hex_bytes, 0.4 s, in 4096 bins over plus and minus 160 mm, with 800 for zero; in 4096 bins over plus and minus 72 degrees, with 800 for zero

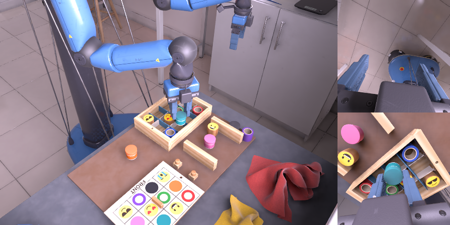R 36 640 672, 0 100 0, -95 0 -31, 35. L 287 635 1106, 0 100 0, -43 0 -90, 94. Base. Camera 1490, 0 69 72, 100 0 0

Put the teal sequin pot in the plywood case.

7FF8009C2800800800A78800800800800800800000800800800
